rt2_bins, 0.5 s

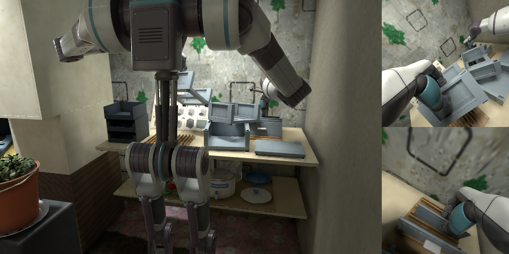R 867 -320 858, -1 0 -100, 100 -4 -1, 14, tips 22 40 153, 30 75 154, 6 75 155. L 532 141 1145, 0 -2 -100, -94 35 -1, 13, tips 22 -41 151, 29 -74 153, 5 -75 152. Base. Camera -859 -310 1253, 93 26 -27, 26 -96 -3

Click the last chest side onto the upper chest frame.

0 128 128 128 128 128 128 224 128 128 128 128 128 128 128 128 128 128 128 128 128 128 128 255 129 128 128 128 128 128 128 128 128 128 128 128
